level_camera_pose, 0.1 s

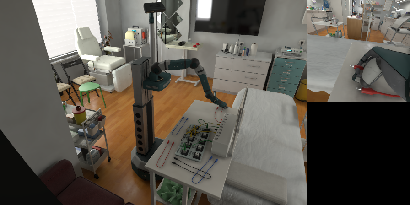R 684 1058 1726, 39 82 42, 73 0 -69, 2, tips 18 34 106, 18 57 107, 6 44 66. Base. Camera 1915, -1 49 87, 100 3 0
R671765681539582542573500431002t500500500i500500500m500500500 B500500500

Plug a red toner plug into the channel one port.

R672768681539582542572500431000t500501499i500499500m500501500
